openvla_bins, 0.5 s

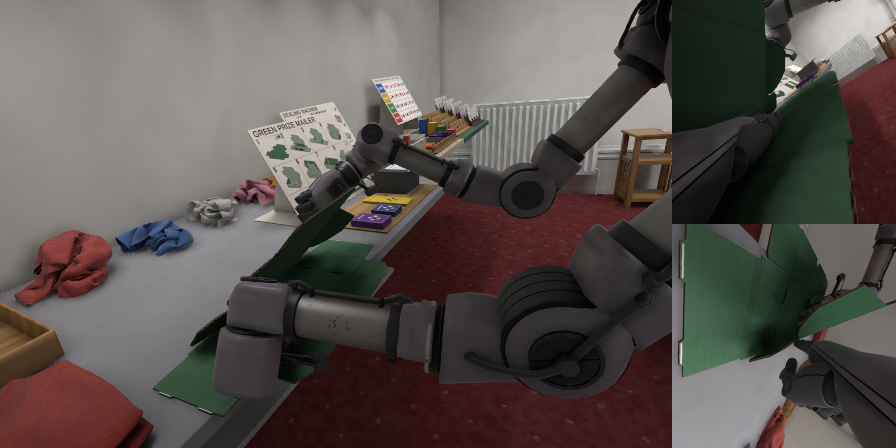R -87 -10 858, -81 37 45, -15 61 -78, 0, tips 31 82 89, 30 144 97, 5 40 64, -11 38 58, -27 36 55. L -77 214 655, 9 68 73, 6 73 -68, 28, tips 51 -105 74, 30 -143 97, 5 -153 102, -20 -145 97, -45 -123 81. Base. Camera 1150, -11 -93 -36

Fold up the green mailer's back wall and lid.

125 108 160 128 128 128 0 128 128 128 128 130 124 128 128 128 128 128 128 128 128 128 128 128 128 128 128 128 35 131 129 128 128 128 128 128 128 128 128 127 127 129 131 133 128 128 128
